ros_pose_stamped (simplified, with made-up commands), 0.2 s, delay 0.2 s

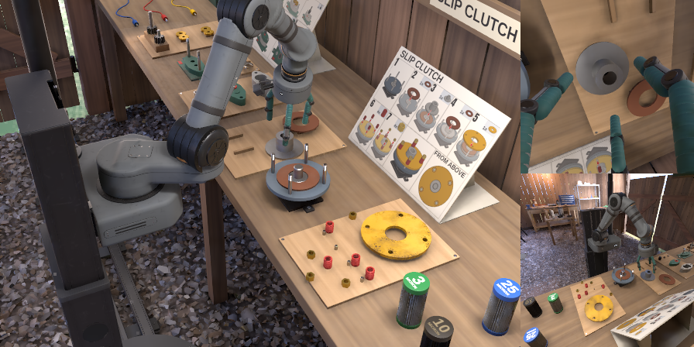R 532 159 86, 6 27 -96, -51 84 20, 98. Base. Camera -142 -1132 1027, 33 72 -60, 91 -42 -1
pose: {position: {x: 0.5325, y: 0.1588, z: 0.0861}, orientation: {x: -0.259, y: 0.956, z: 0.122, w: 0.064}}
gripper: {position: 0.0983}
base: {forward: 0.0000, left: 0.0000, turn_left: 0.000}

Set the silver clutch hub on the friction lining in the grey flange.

pose: {position: {x: 0.5351, y: 0.1738, z: 0.0651}, orientation: {x: -0.259, y: 0.966, z: 0.011, w: 0.008}}
gripper: {position: 0.0680}
base: {forward: 0.0000, left: -0.0001, turn_left: 0.000}
